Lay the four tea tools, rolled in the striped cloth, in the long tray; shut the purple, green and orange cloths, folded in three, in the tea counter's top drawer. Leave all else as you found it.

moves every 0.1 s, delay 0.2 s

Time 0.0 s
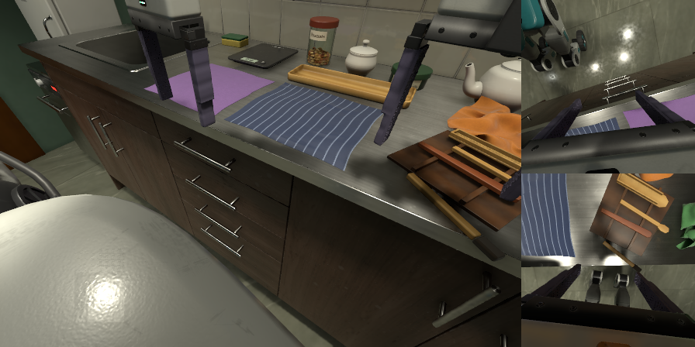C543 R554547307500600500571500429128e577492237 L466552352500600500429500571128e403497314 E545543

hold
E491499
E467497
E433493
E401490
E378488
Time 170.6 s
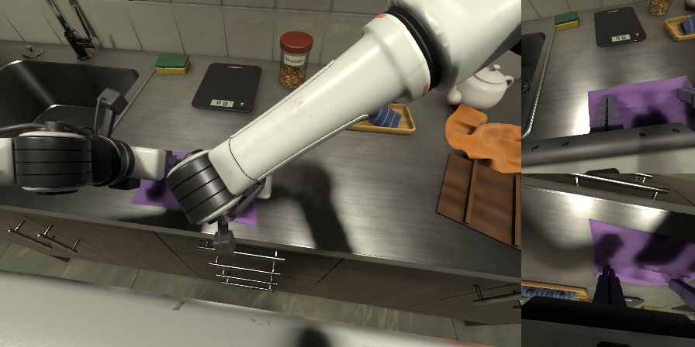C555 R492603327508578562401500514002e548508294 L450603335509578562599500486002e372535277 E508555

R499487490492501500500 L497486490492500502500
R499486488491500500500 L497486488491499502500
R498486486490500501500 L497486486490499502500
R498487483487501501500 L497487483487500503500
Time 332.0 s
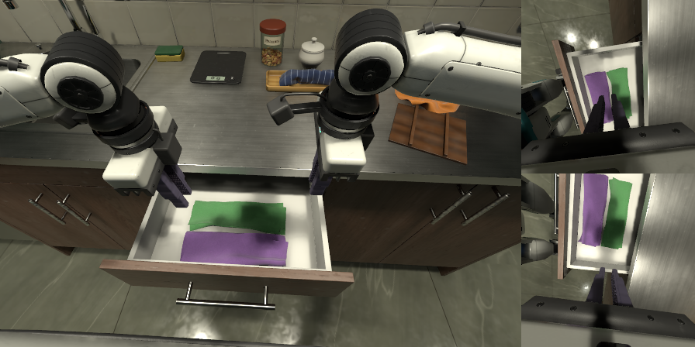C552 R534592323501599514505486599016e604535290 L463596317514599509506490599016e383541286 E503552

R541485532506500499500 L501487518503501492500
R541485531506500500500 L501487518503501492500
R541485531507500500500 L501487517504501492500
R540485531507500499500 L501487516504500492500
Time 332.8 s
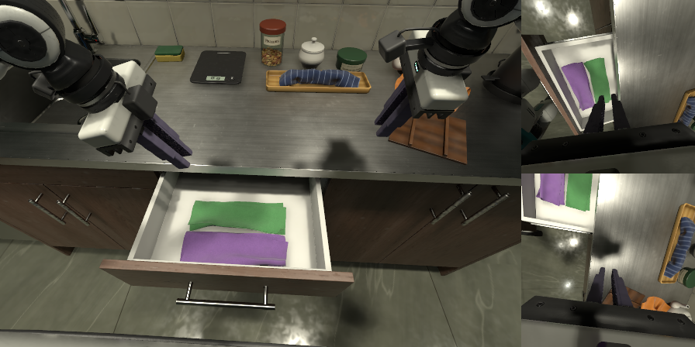C552 R569581351503595532505468595016e619532276 L464586331537591517505480598016e378541279 E503552

R539502530505501497500 L502494509501501494500
R539502530506501497500 L502494509501501494500
R539502530506500497500 L502494508501501494500
R539502530505500497500 L503494508501501494500
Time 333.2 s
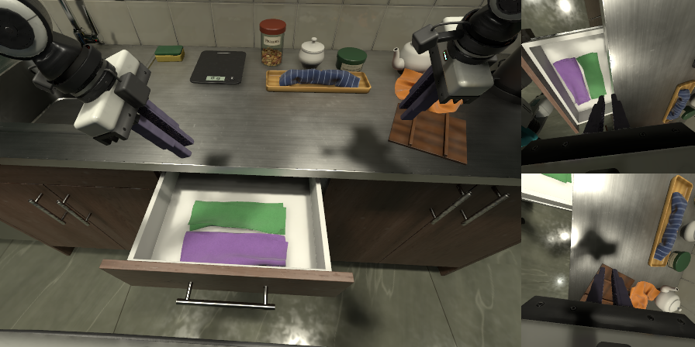C552 R585582362507592538504462592016e620533274 L465583334545588517506478597016e377542278 E503552

R538502529505501497500 L503494508501501494500
R536502529506501497500e498501503 L502494508501501494500
R531501525505500498500e498500503 L501495507501501495500
R525501520504500498500e497501504 L501496506501501496500
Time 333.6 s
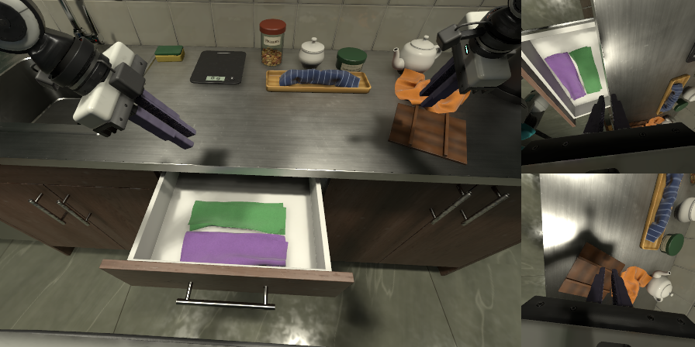C552 R602583375511589544503455589016e619534275 L466580338553583517505476597016e376542277 E503552

R517501514503500498500e497502503 L501498503501501497500
R510500509e498501502 L501498502
R505499504e499500501 L501499501500500499500
R501500501501501500500e500500501
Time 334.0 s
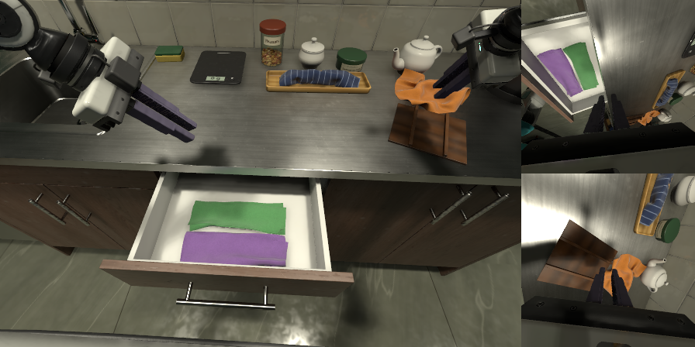C552 R612583382513587548502451587016e618534277 L467579340558580518505475597016e376543277 E503552

Re501500500 L500500500
hold
R500500500500500500508
R500500500500501501500
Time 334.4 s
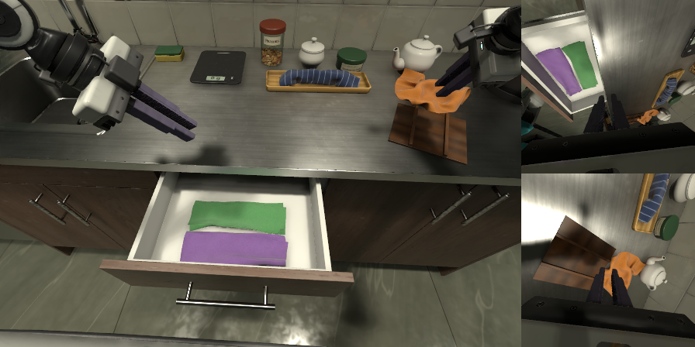C552 R612583383513586549502451587016e618535277 L467579340558579517505475597016e376543277 E503552

R500500500501503502500
R500500500501506504500
R501500501501510507500
R501501501502513509500
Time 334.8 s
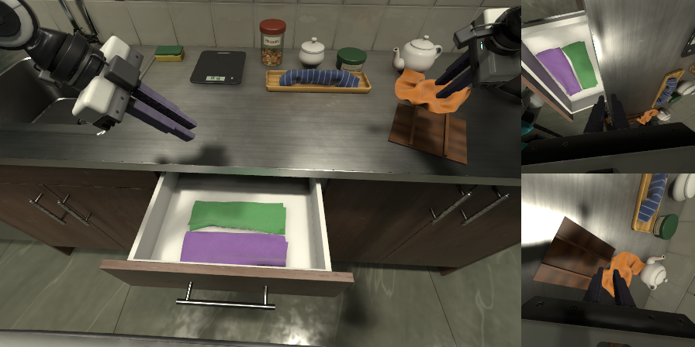C552 R612583383513586549506450586024e618535277 L467579340558579517505475597016e376543277 E503552

R501501500502514510500
R502501500502515511500
R502501501503515511500
R501501501503515511500
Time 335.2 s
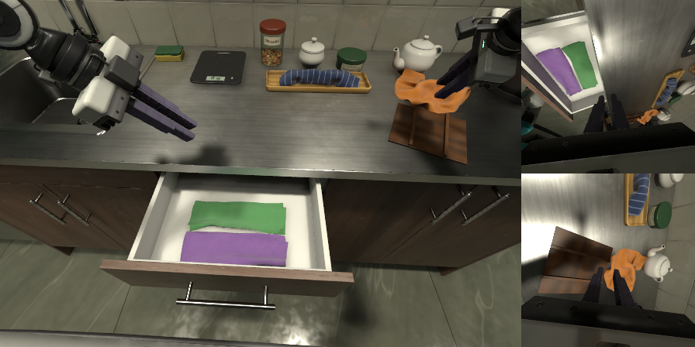C552 R613584383510586549530450581024e618536277 L467579340558579517505475597016e376543277 E503552

R501501501502515511500
R501501501502515511500
R501501501502515511500
R502500500503515511500
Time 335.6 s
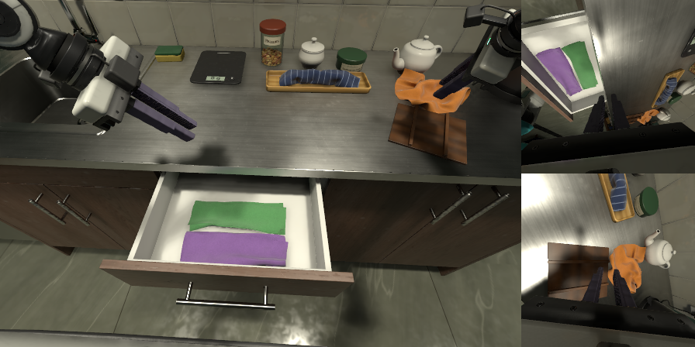C552 R613584384507586550556455569024e619537276 L467579340558579517505475597016e376543277 E503552

R501500500503515511500e504500495
R501501501502515511500
R501501501502515511500
R501502501502515511500
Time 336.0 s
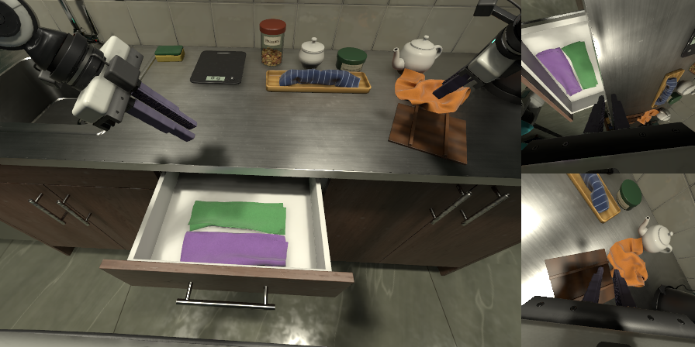C552 R614584384505585552577463552024e620538275 L467579340558579518505475597016e376543277 E503552

R502502501503515510500
R502501501503515510500
R501501500503515511500
R501502500503515511500
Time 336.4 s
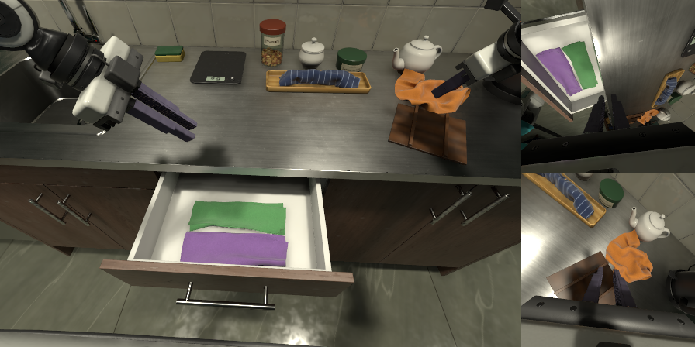C552 R615585385504584555592476531024e621540273 L467579340558579517505475597016e376543277 E503552

R501502501503516510500
R501501501503516510500
R501502501503515510500
R502502501503515510500
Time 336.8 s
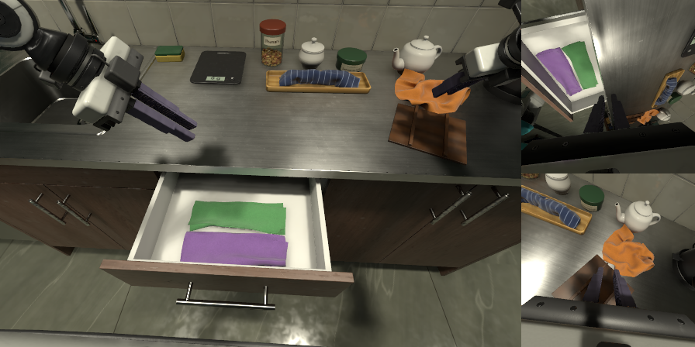C552 R615586385504581558600492504024e622541272 L467579340558579517505475597016e376543277 E503552

R501502501503515511500
R501502501503515511500e502501498
R501502501502515510500
R501502501503515510500
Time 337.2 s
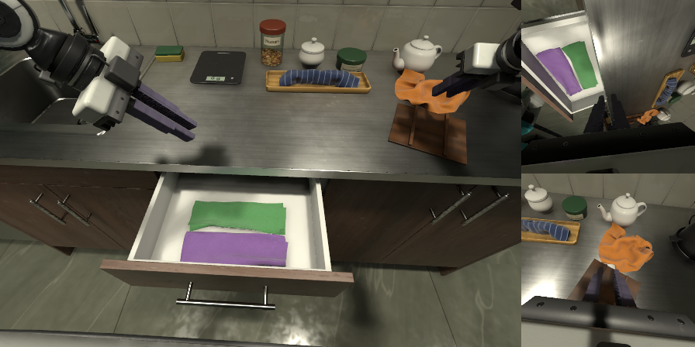C552 R616587385505579561598509481024e623542270 L467579340558580517505475597016e376543277 E503552

R501503501503516510500
R502503501503516510500
R501503501503515511500
R502502501503515511500
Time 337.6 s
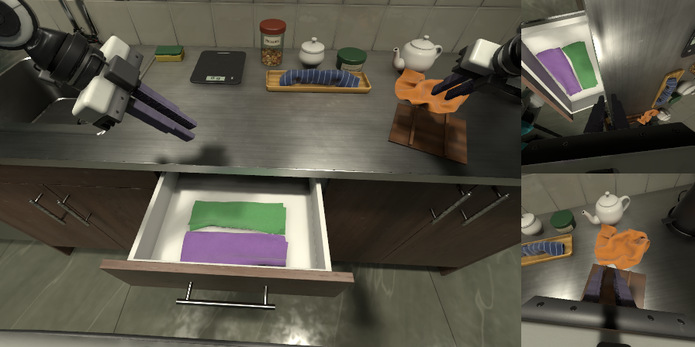C552 R616588386507578563590522462024e623544270 L467579340558580517505475597016e376543277 E503552

R502502501504514511500
R501504501505514512500
R501503501505514512500e503503495
R501503502504513512500
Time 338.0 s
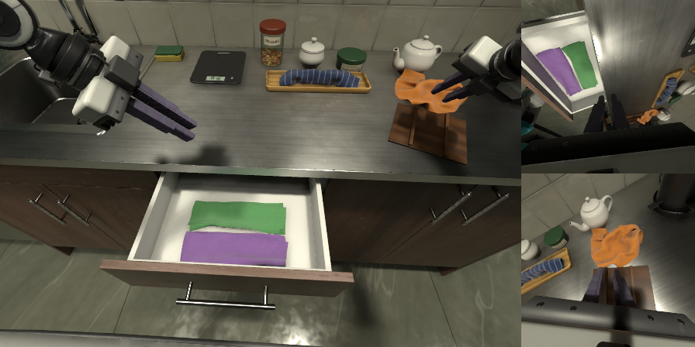C552 R617589386509575565574539445024e624546268 L467579340558579517505475597016e376543277 E503552

R501503502505513512500
R502504502505514512500
R502504501505514512500
R501503502505514512500
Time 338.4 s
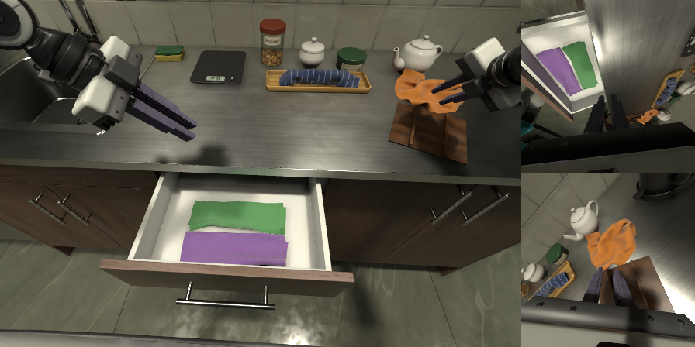C552 R617590387509572569552555435024e625548266 L467579340558579517505475597016e376543277 E503552

R501504501504513512500
R501504502505513512500
R502504502505514512500
R501504502505514512500e500503499
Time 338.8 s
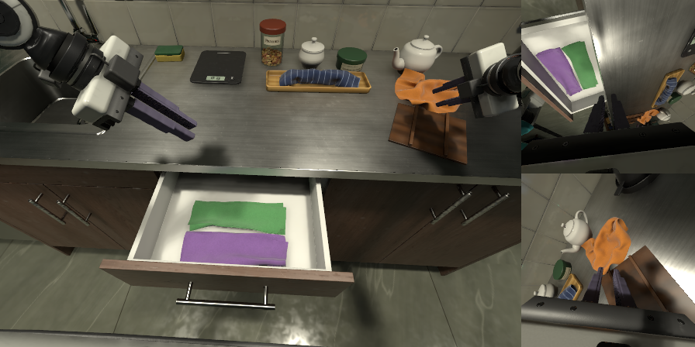C552 R618592387510569572527567431024e625550265 L467579340558579517505475597016e376543277 E503552

R501504501504513512500
R502503501504512510500
R501503501503510508500
R500502501502506506500
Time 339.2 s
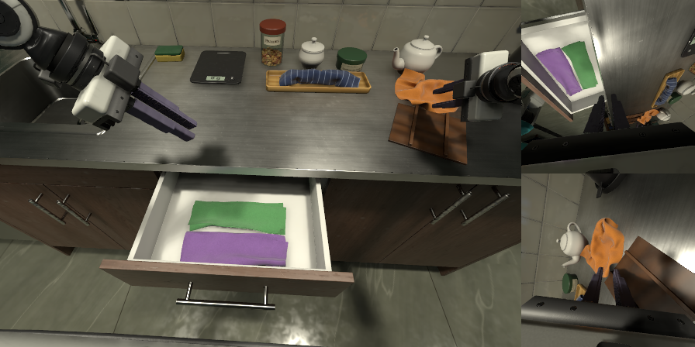C552 R619593388513566574500575433024e625552265 L467579340558579517505475597016e376543277 E503552

R500501501502504504500
hold
R500500500
hold
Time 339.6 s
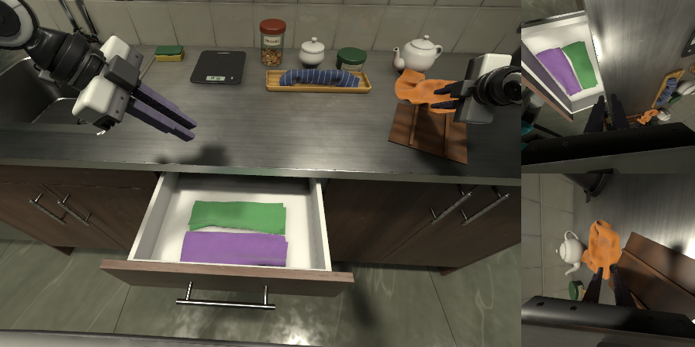C552 R619594389515565575487576437024e624553265 L467579340558579517505475597016e376543277 E503552

hold
E498498
E481489
E453473
E425458
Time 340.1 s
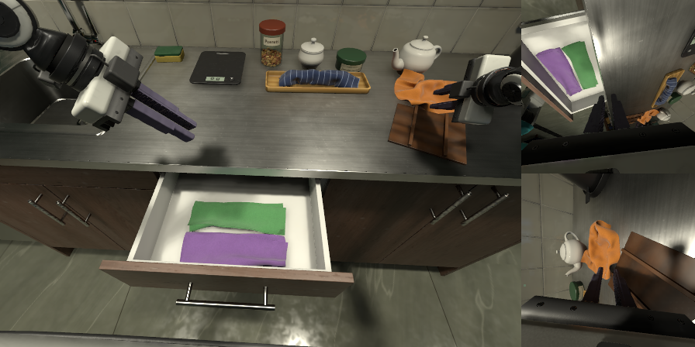C551 R616594391514565575489576436024e624553267 L465579339558580519503475597016e375543274 E502551

E412451
E422457
E450472
hold
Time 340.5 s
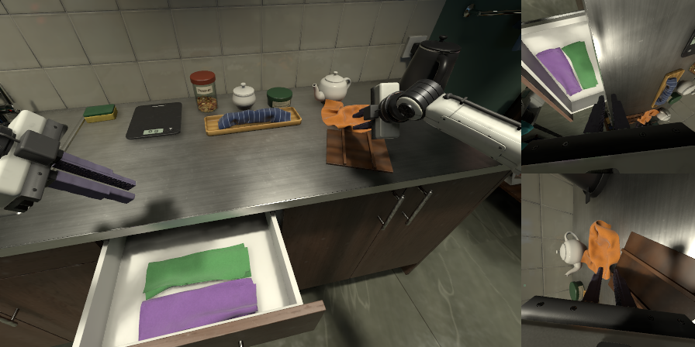C541 R559598418488564576510576436024e606557303 L432582320549579536472475593016e369547229 E483541

hold
hold
hold
hold
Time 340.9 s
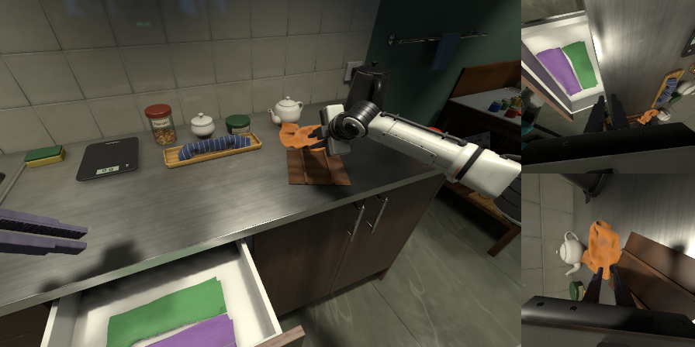C538 R543598422482565574516576437024e600557311 L425583313545579540464475590016e370547218 E478538

hold
R500501500
R500502501
R499503503
R498505505
R498506507
R498507507
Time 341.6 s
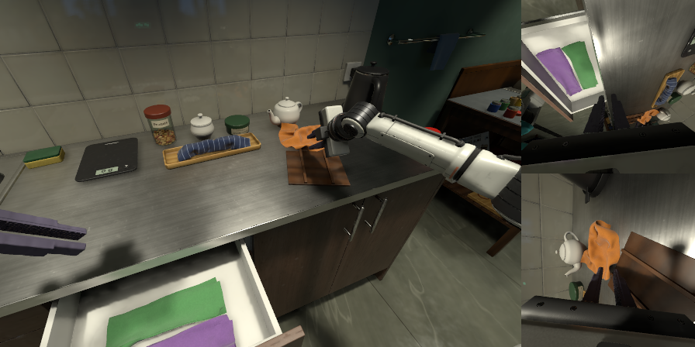C538 R542599422482565574516576437024e599558312 L425583313545580540464475590016e370547218 E478538

R498508508
R498509509
R498508509
R498507509
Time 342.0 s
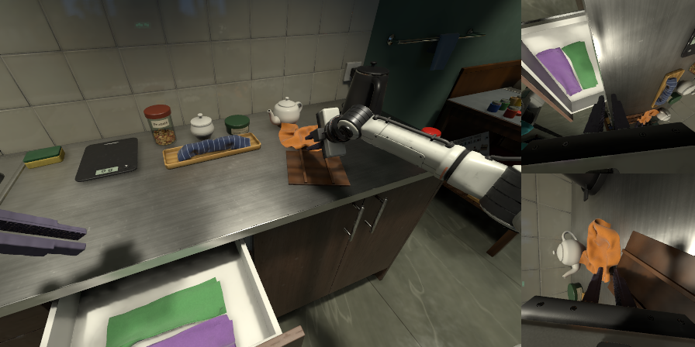C538 R541603426482565574516576437024e595560314 L425583313545580540464475590016e370547218 E478538

R497506508
R498505508
R498504508
R499502508
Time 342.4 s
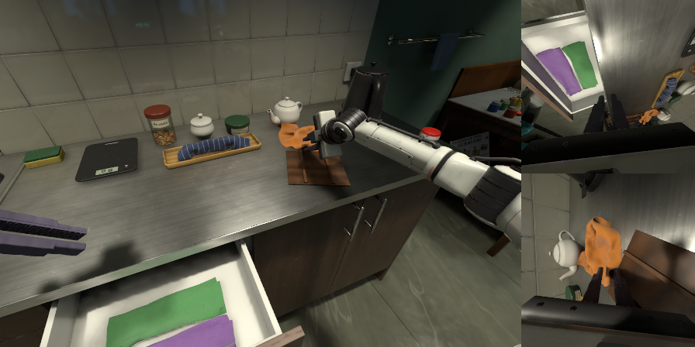C538 R540606430482565574516576437024e591561315 L425583313545580540464475590016e370547218 E478538

R498500507
R498500507
R498500506
R499501505
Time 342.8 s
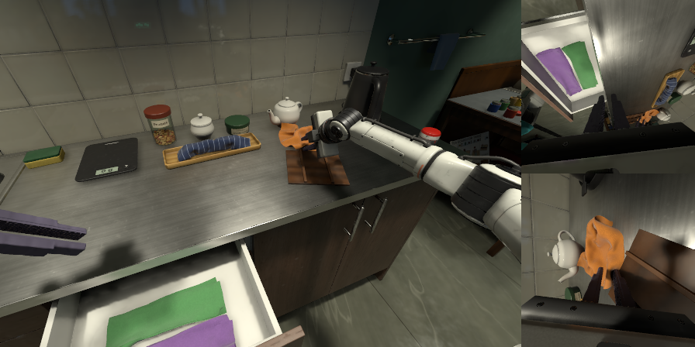C538 R540607433482565574516576437024e587561317 L425583313545580540464475590016e370547218 E478538

R500501503
R500500502
hold
hold
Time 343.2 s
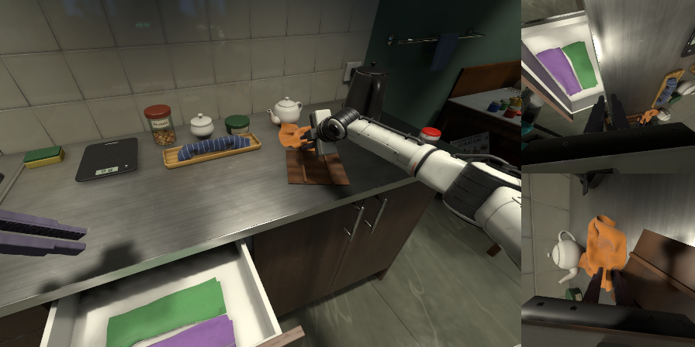C538 R539607435482565574516576437024e586561318 L425583313545580540464475590016e370547218 E478538

hold
R500502500500500500495
R500504501
hold
R500501500
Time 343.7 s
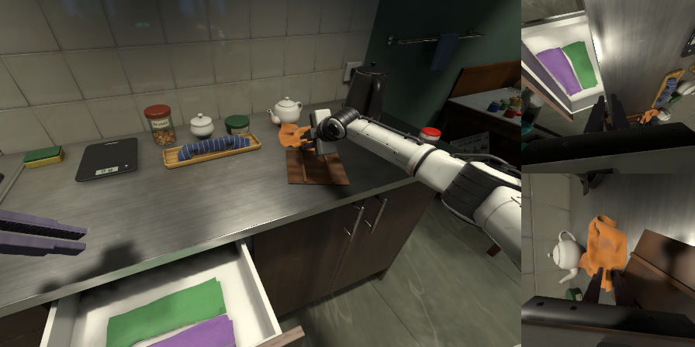C538 R539607435482565574516576437024e585561318 L425583313545579540464475590016e370547218 E478538

R500500500500500500495
hold
R500500500500500500496
hold
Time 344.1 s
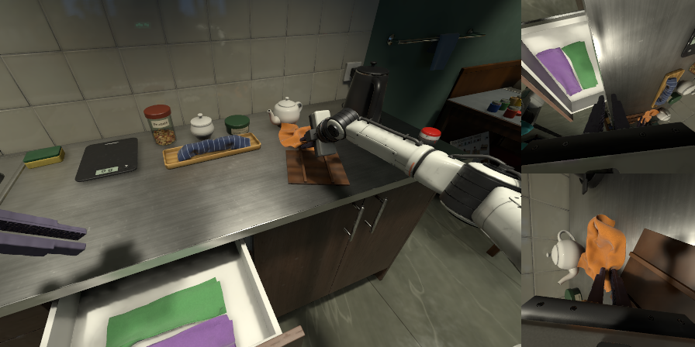C538 R539608435482565574516576437014e585561318 L425583313545579540464475590016e370547218 E478538

R500500500500500500497
hold
R500500500500500500497
hold
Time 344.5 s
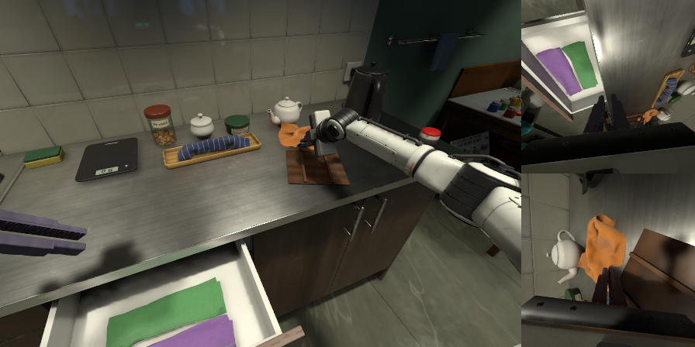C538 R539608435482565574516576437005e585561318 L425583313545579540464475590016e370547218 E478538

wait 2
R500499500 L500500500500500500528
R500497500500500500505
R500495500
R500493499
